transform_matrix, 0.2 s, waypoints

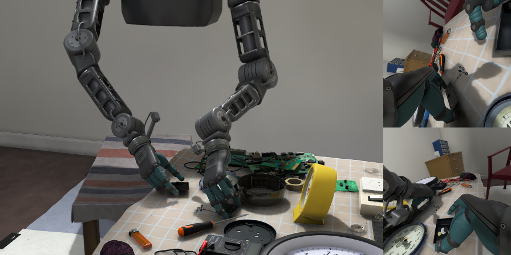R 549 213 24, -13 75 -65, 99 16 0, 51, tips 15 1 125, 15 92 126, 7 43 74, -10 40 66. L 620 376 13, 9 56 -82, -99 17 0, 40, tips 15 -9 124, 15 -85 125, 7 -43 72, -10 -40 64. Base. Camera 1736 636 582, -91 -29 -30, -31 95 0
right matrix: -0.104 0.986 -0.128 0.549 0.645 0.165 0.746 0.213 0.757 -0.005 -0.654 0.024; gripper: 0.051; thumb: 0.015 0.001 0.125; index: 0.015 0.092 0.126; middle: 0.007 0.043 0.074; ring: -0.010 0.040 0.066
left matrix: -0.141 -0.986 0.091 0.620 -0.812 0.167 0.559 0.376 -0.566 0.005 -0.824 0.013; gripper: 0.040; thumb: 0.015 -0.009 0.124; index: 0.015 -0.085 0.125; middle: 0.007 -0.043 0.072; ring: -0.010 -0.040 0.064
base: 0.000 0.000 0.000

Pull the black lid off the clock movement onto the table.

right matrix: -0.104 0.986 -0.128 0.548 0.645 0.165 0.746 0.213 0.757 -0.005 -0.654 0.024; middle: 0.007 0.043 0.075
left matrix: -0.142 -0.985 0.093 0.620 -0.812 0.170 0.559 0.376 -0.566 0.004 -0.824 0.013; gripper: 0.046; thumb: 0.015 -0.004 0.124; index: 0.015 -0.089 0.125
